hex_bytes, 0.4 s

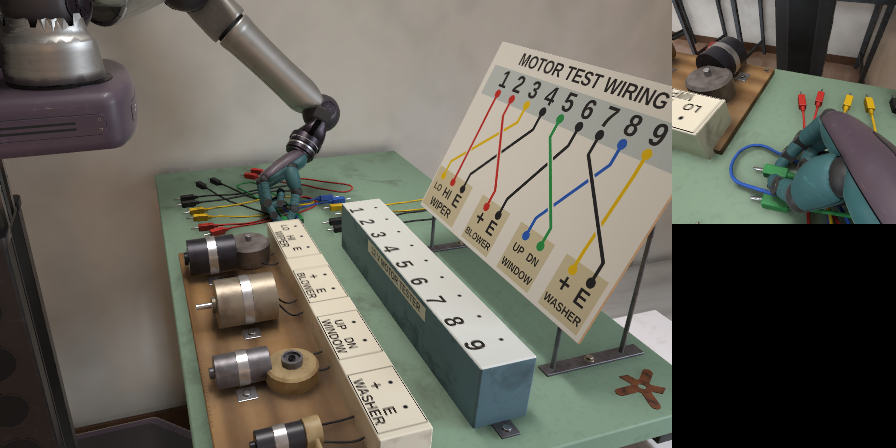R -96 476 1025, 18 82 -55, -95 0 -31, 0, tips 17 36 124, 16 57 125, 7 44 72, -10 40 64, -21 39 58. Base. Camera 489, 0 43 90, 100 0 0

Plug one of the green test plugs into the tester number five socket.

800800800800800800FF88098307DB8057CD7DC8018057C48017FF7D08018007EC800800800
